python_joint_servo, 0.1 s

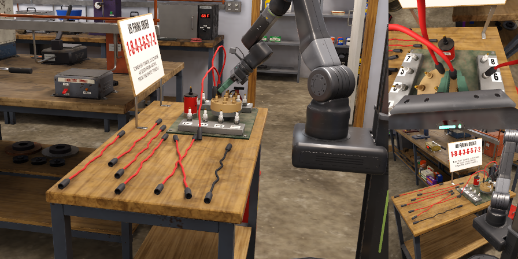R joints 47 38 95 67 40 -107, 478 -299 128, 70 10 -70, 14 -99 0, 16. Torso joints 499. Base. Camera 190 1677 576, 19 -94 -30, -98 -20 2
arm.servo_j([0.827, 0.656, 1.659, 1.174, 0.690, -1.868])
arm.gripper.move(0.016)
torso.move(0.499)
base.move(0.000, 0.000, 0.000)

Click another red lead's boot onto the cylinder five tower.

arm.servo_j([0.827, 0.680, 1.662, 1.190, 0.679, -1.895])
arm.gripper.move(0.000)
